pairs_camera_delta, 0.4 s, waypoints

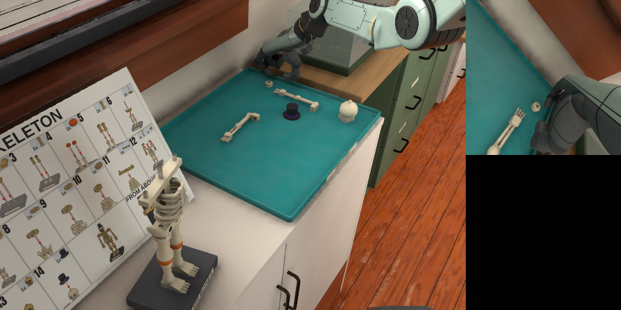R 129 -221 1330, 8 67 73, -87 -31 38, 18, tips 22 30 128, 23 82 130, 8 52 90, -13 48 80. Camera 694, 0 -78 -63

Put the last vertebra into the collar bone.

position x=-1 y=-1 z=+1 rotation rx=+0.4 ry=+0.3 rz=+0.1 grip=-1 thumb thumb_x=+0 thumb_y=+1 thumb_z=+0 index index_x=+0 index_y=+0 index_z=+0 middle middle_x=+0 middle_y=+0 middle_z=+0 ring ring_x=+0 ring_y=+0 ring_z=+0
